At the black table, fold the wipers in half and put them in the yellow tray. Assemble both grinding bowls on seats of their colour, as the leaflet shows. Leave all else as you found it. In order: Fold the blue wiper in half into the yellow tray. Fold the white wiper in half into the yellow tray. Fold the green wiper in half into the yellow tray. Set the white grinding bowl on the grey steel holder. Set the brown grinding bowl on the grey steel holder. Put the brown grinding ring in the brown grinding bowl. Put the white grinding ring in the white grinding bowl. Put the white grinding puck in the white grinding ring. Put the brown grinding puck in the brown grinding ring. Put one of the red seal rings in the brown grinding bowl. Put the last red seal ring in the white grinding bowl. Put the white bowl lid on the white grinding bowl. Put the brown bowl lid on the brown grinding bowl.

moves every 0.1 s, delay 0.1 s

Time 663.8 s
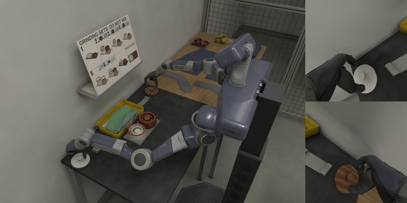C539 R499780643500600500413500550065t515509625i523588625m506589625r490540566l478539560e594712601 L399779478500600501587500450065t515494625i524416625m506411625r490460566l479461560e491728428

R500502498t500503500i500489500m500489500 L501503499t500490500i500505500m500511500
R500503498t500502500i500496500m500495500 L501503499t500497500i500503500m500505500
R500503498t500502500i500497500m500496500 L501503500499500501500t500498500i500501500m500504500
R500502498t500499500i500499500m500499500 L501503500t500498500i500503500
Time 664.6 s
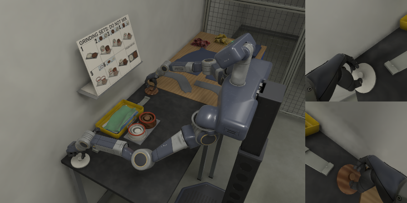C539 R498783642500600500413500550039t515520624i523574625m506574625r490540566l479539559e592713601 L399782477500600500587500450035t515477623i523428625m506427624r490460565l478461559e492729429

R501502499t500497500r500500501l500500501 L501504499i500498501r500500501
R501503499 L501503499
R501503499 L501503499
R501503499 L501503500
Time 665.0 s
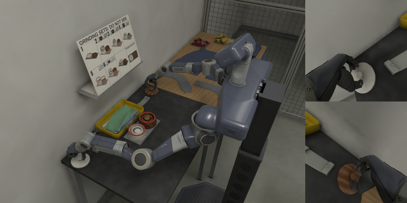C539 R498784642500600500413500550042t515519624i523575625m506575625r490540566l478539560e592714600 L399784477500600500587500450041t515481624i524425626m506425625r490460566l478461560e492729430

R501503499 L502504500
R501504499 L502503499
R501503499 L501503499
R501502499 L501503499
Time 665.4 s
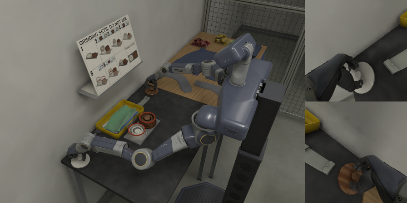C539 R499786642500600500413500550042t515518624i523575625m506576625r490540566l478539560e592715600 L399786477500600500587500450041t515481624i524425626m506425625r490460566l478461560e492730430

R501502500
L502501499
R501500499
hold
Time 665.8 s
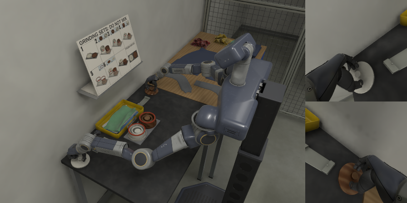C539 R498787642500600500413500550042t515518624i523575625m506576625r490540566l478539560e591716599 L399787477500600500587500450041t515481624i524425626m506425625r490460566l478461560e492730430

hold
Rt500505500i500496500m500496500 L501500500t500495500i500506499m500504500
L501500500500499500500i500506499
Rt500505500i500496500m500496500 Lt500495500i500505500m500504500
R501500499501500500500t500504500i500496500m500496500 Lt500496500i500503500m500504500
Rt500504500i500496500m500496500 Lt500496500i500503500m500504500
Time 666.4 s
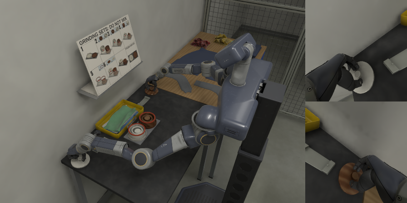C539 R499787642500600500413500550034t515522624i523571625m506572625r490540566l478539560e591716599 L399787477500600500587500451033t515477624i524431625m506429625r490460566l478461560e492730431

Rt500504500i500496500m500496500 Lt500496500i500504500m500504500
Rt500505500i500496500m500496500 Lt500496500i500504500m500504500
Rt500505500i500496500m500496500 Lt500496500i500504500m500504500
Rt500506499i500496500m500496500 Lt500495500i500504500m500504500
